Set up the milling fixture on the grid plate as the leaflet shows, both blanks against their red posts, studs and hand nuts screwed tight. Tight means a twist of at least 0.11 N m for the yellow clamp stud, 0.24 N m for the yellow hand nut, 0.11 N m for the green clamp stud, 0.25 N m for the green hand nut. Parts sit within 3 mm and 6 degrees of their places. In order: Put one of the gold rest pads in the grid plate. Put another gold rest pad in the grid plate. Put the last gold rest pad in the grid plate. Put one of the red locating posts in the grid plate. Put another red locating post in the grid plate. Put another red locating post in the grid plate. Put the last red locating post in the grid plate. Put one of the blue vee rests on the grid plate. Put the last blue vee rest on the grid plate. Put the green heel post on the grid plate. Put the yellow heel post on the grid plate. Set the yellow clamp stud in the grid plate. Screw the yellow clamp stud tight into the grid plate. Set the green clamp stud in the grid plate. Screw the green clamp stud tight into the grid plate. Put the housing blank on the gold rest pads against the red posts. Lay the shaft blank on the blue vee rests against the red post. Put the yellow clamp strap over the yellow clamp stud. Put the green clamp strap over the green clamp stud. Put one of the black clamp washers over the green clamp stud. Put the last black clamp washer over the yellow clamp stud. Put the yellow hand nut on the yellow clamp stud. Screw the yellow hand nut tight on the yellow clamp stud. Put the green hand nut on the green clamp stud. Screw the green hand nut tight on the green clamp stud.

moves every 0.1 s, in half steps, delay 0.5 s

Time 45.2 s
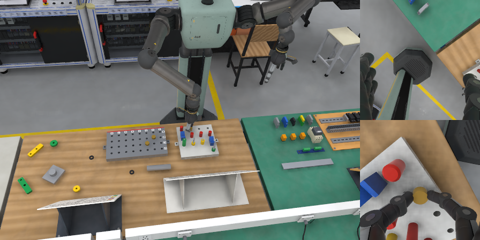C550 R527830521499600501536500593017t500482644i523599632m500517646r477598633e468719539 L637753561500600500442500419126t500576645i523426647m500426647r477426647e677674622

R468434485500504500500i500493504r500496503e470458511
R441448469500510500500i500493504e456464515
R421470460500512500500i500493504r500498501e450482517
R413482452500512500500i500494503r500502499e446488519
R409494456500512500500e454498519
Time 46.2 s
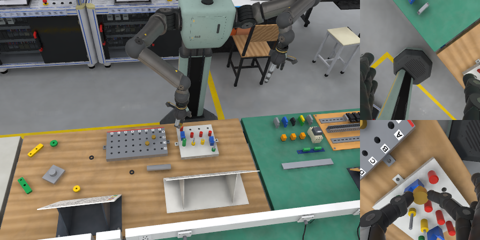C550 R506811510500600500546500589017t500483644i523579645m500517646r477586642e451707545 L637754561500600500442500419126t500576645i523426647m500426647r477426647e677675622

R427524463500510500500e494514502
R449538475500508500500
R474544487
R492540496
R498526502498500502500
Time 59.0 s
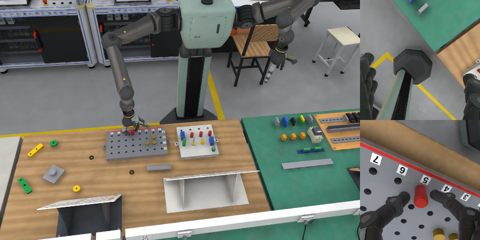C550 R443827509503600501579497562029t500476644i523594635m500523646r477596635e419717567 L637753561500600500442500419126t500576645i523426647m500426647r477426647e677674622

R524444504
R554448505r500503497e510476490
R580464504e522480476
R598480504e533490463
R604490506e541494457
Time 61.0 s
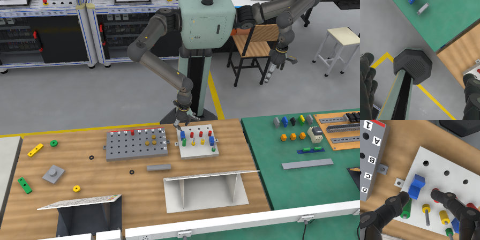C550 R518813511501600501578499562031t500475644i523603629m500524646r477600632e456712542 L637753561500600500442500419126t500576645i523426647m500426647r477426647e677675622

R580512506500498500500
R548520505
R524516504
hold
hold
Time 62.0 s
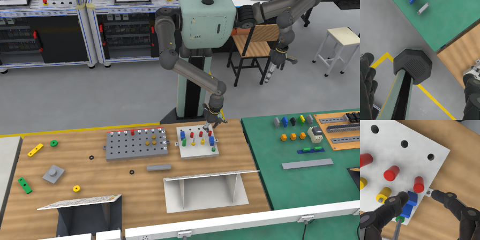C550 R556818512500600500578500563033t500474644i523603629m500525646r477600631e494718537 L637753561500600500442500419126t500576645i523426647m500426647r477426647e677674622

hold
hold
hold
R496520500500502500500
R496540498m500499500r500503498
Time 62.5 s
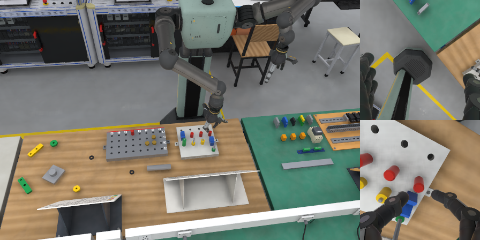C550 R556818512500600500578500563033t500474644i523603629m500525646r477600631e494717537 L637753561500600500442500419126t500576645i523426647m500426647r477426647e677674622

R496544500t500504500m500496500
R498536500498500500500
R496520502m500496500
Rt500504500m500496500
Rm500496500
Rt500504500m500496500
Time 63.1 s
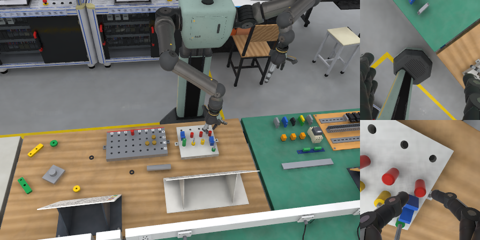C550 R555823511500600500579500562033t500474644i523603629m500525646r477601631e494720537 L637753561500600500442500419126t500576645i523426647m500426647r477426647e677674622

Rm500495500
Rt500503501m500495500
Rt500503501m500501500
Rt500499500m500498499
Rt500508497i500498501m500485494r500497502
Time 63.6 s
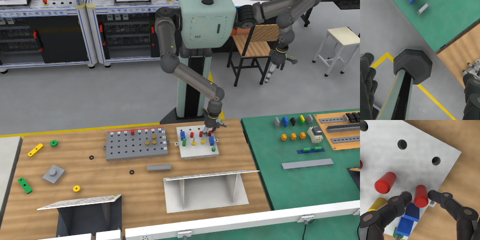C550 R555828511499600500579501562022t500479644i523603629m500519646r477602629e495724537 L637753561500600500442500419126t500576645i523426647m500426647r477426647e677674622

Rt500516493i500495504m500472487r500494505
R498498502t500522489i500494505m500466481r500494505
R498494502i500494505m500468482r500494505
R498482502i500494505m500468482r500494505
R498464500t500521490i500493505r500493505
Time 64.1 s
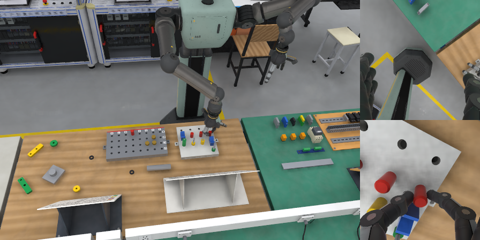C550 R555828511499600500579501562018t500482645i523603629m500518647r477602629e495724537 L637753561500600500442500419126t500576645i523426647m500426647r477426647e677674622

R496442500i500493504m500467482r500493504
R490426500i500494504r500493504e490452498 Le498502496
R464436491500502500500i500493504r500493504
R432456479500504500500i500493504r500493504
R411474472500504500500i500495503r500493504
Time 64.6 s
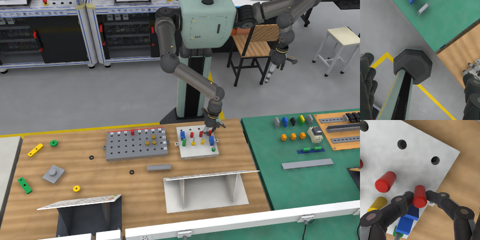C550 R555826511499600500579501562013t500484644i523595636m500514646r477595636e495723537 L637753561500600500442500419126t500576645i523426647m500426647r477426647e677674622

R401486468500506500500i500496502r500495503
R401490468500506500500
R401490468502506500500
R403490470502506502500e442488511
R403492470500506502500i500498500r500500499e446488513
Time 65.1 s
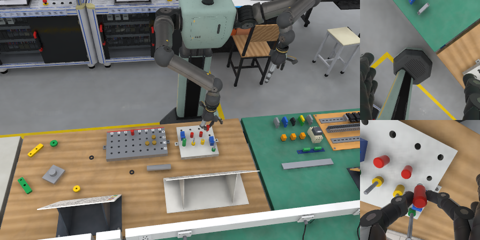C550 R548811509499600499579501561013t500484644i523584642m500514646r477584642e486713537 L638753561499600500442500419126t500576645i523426647m500426647r477426647e677674622

R403494468e446490515
R403498468500504500500
R403502468500506500500i500499501r500499500
R401504468498506500500
R401504468498506502500
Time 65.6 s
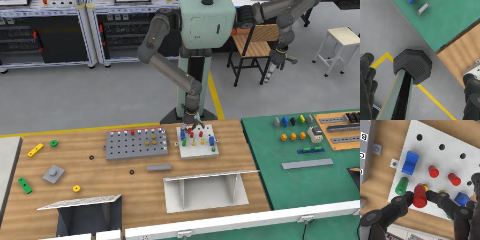C550 R522809500500600500583500556013t500484644i523580644m500514646r477579645e466710539 L637753561500600500442500419126t500576645i523426647m500426647r477426647e677675622

R403504470500506502500
R405506470500506500500
R405508470500506500500e484504506
R424520478500504500500
R442532481
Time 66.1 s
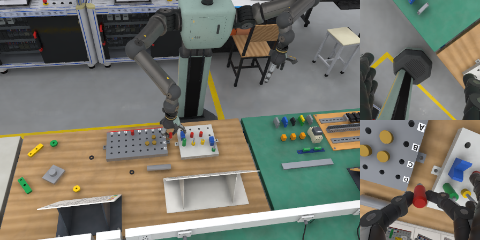C550 R495809491500600500585500552013t500484644i523578645m500514646r477578645e452709544 L637753561500600500442500419126t500576645i523426647m500426647r477426647e677675622

R468544493498502502500
R492542498
R500526502
hold
hold
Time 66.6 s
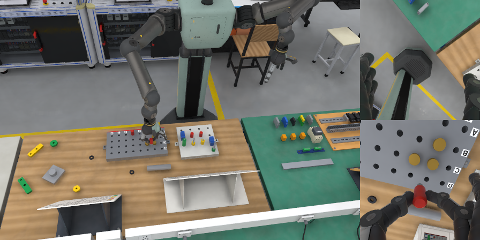C550 R471812483500600501588500548013t500484644i523577646m500514646r477578645e447711546 L637753561500600500442500419126t500576645i523426647m500426647r477426647e677675622

hold
hold
hold
R502498504
hold
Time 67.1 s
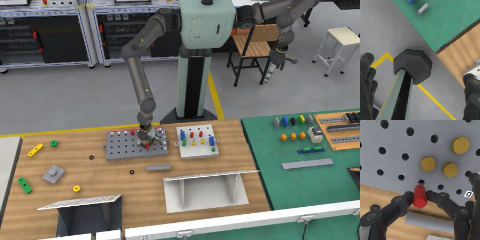C550 R467821481499600500588501547013t500484644i523577646m500514646r477578645e448717545 L637753561500600500442500419126t500576645i523426647m500426647r477426647e677675622

hold
hold
R500500504
R500504506
R502506508
R502508506
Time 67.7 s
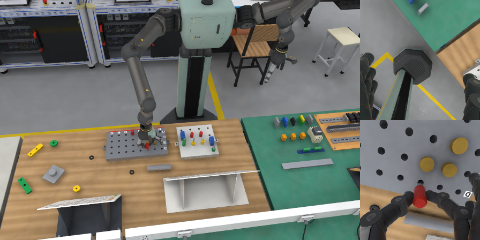C550 R467821481499600500588501547013t500484644i523577646m500514646r477578645e447716546 L637753561500600500442500419126t500576645i523426647m500426647r477426647e677675622

R500508502
R498508502
R500508502
R500510502
R500510502
R500508504
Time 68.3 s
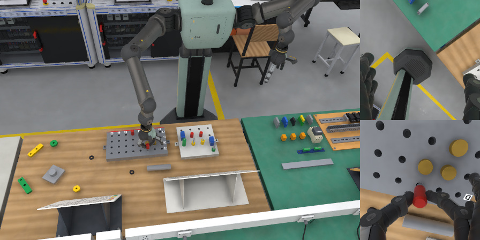C550 R467823482499600500588501547013t500484644i523577646m500514646r477578645e447717546 L637753561500600500442500419126t500576645i523426647m500426647r477426647e677675622

R500508504
R500506502
hold
hold
Rt500515493m500477489
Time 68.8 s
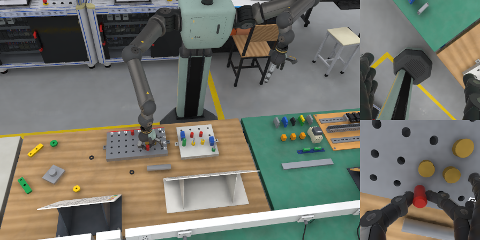C550 R467826482499600500588501547013t500484644i523577646m500514646r477578645e448719545 L637753561500600500442500419126t500576645i523426647m500426647r477426647e677675622

Rt500505499m500493498
Rt500499500m500500501
Rm500501500
hold
Rt500500499m500500499
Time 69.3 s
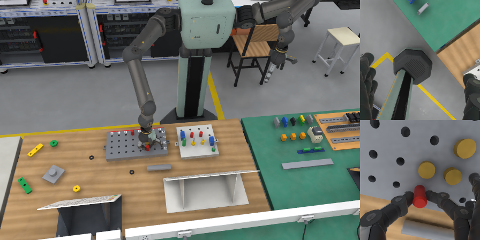C550 R467827482499600500588501547013t500484644i523577646m500514646r477578645e448720545 L637753561500600500442500419126t500576645i523426647m500426647r477426647e677675622

Rt500497500i500502499m500503500r500502499
Rt500494500i500510495m500506500r500510495
Rt500493500i500514492m500506500r500514493
Rt500496500i500517489m500504500r500517490
Rt500499500i500513491r500512492
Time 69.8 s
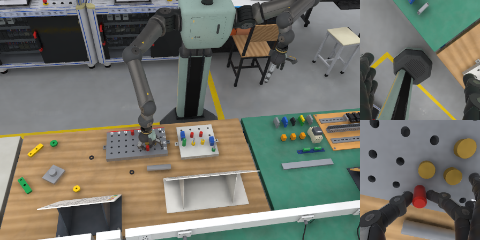C550 R467827482499600500588501547018t500481644i523577646m500516646r477578645e448720545 L637753561500600500442500419126t500576645i523426647m500426647r477426647e677675622

Ri500511492r500510492
Ri500507494r500507494
hold
R500490502i500502498
R500468502
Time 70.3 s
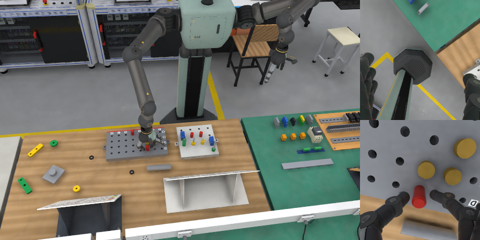C550 R467827482499600500588501547030t500475644i523593637m500522646r477593636e448720545 L637753561500600500442500419126t500576645i523426647m500426647r477426647e677675622

R504444504
R518426510500496498500
R538428519502492500500e498454502
R569454529502488500500
R593480536500486500500
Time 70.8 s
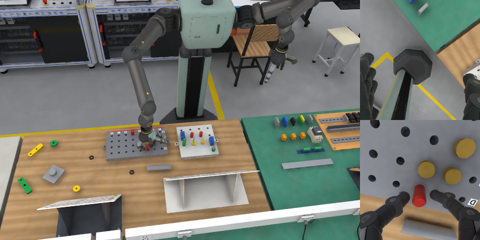C550 R467826482499600500588501547029t500476644i523602630m500523646r477602630e448720545 L637753561500600500442500419126t500576645i523426647m500426647r477426647e677675622

R599494538500484500500
R603494540502482500500t500499500m500501500
R601496542502482498500
R601500542500484498500e548498481
R599504540500484500500e558500479
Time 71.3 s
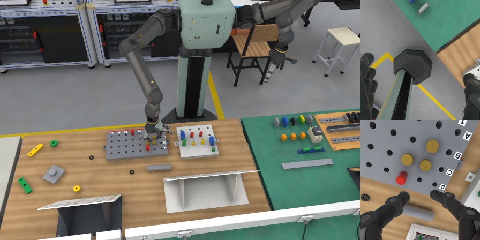C550 R478811487500600500585500553029t500476644i523602629m500523646r477602629e446710546 L637753561500600500442500419126t500576645i523426647m500426647r477426647e677675622

R601506540500482500500e564504479
R599510540500482498500e562508483
R597512538500484498500r500501500
R599512540502484498500
R593514538500484498500m500501500
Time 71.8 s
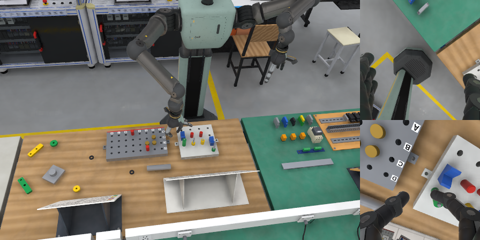C550 R506810497499600500575500566031t500475644i523602629m500523647r477602629e455709543 L637753561500600500442500419126t500576645i523426647m500426647r477426647e677675622

R569522529500488500500
R544526519500492500500
R518516510t500499501
hold
hold
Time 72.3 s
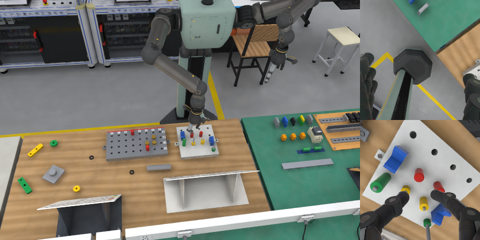C550 R534814507500600500563500577031t500475644i523602629m500524647r477603629e473711538 L637753561500600500442500419126t500576645i523426647m500426647r477426647e677675622

hold
hold
hold
hold
R496498500
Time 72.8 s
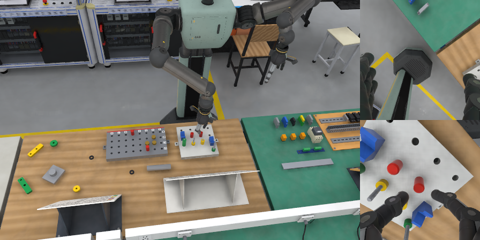C550 R542818510500600500559500580033t500474645i523602629m500524647r477603629e482715537 L637753561500600500442500419126t500576645i523426647m500426647r477426647e677674622

hold
hold
hold
R498520502
R498542500t500503500m500498500
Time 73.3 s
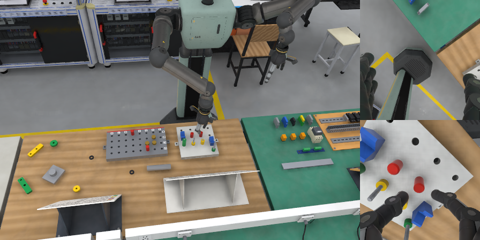C550 R542818510500600500559500580033t500474645i523602629m500524647r477603629e482715537 L637753561500600500442500419126t500576645i523426647m500426647r477426647e677675622

R498546500t500506500m500495500
R498538500
R498520502t500506500m500495500
Rt500506500m500495500
Rt500506500m500495500
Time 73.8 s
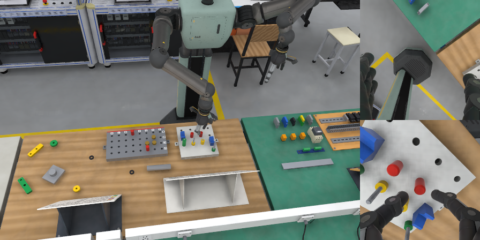C550 R542821510500600500560500580033t500474645i523602629m500524647r477603629e482716537 L637753561500600500442500419126t500576645i523426647m500426647r477426647e677675622

Rt500506500m500495500
Rt500504498m500494498
Rt500512494i500496503m500481491r500497503
R498496502t500520490i500494505m500469484r500494505
R498484502t500522489i500494505m500467482r500494505
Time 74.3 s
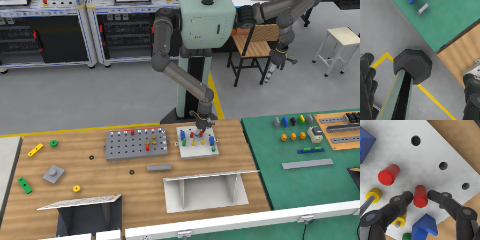C550 R542828509500600500559500580019t500482645i523602629m500518647r477603629e484721537 L637753561500600500442500419126t500576645i523426647m500426647r477426647e677675622

R498466502t500522489i500494505m500467482r500494505e500476498
R498442502i500494505r500494505
R492428500i500493504r500494505
R466434489i500493504r500494504
R433450475t500521490i500493504
R413470468i500493504r500497502
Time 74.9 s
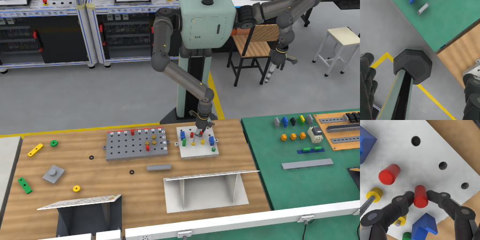C550 R542827509500600500559500580014t500484644i523597633m500516646r477598633e483721537 L637753561500600500442500419126t500576645i523426647m500426647r477426647e677675622

R407484464i500493504r500496502
R405490464i500493503e450488511
R405490464i500494503r500497502e452486513
R407492464r500496502
R405498464
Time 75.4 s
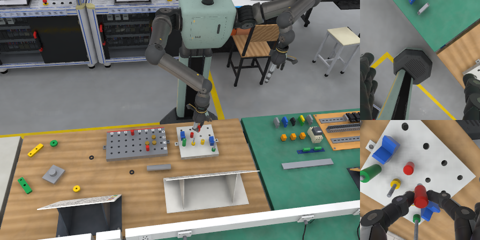C550 R535811507500600500560500580013t500485644i523588640m500516646r477589640e475710538 L638753561500600500442500419126t500576645i523426647m500426647r477426647e677675622

R403502464
R407504464r500498501
R405506462498500502500
R409510466r500498501
R423522472
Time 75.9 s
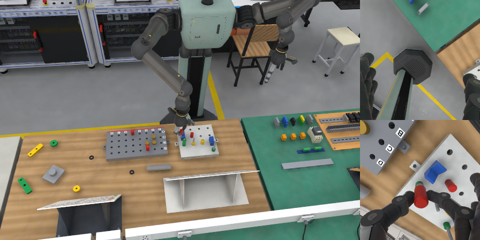C550 R510808497500600501560499580013t500485644i523578645m500516646r477585642e460707541 L637754561500600500442500419126t500576645i523426647m500426647r477426647e677675622

R444536479
R468544489e514526494
R492542498e514522492
R502524504e510514494
R502506502
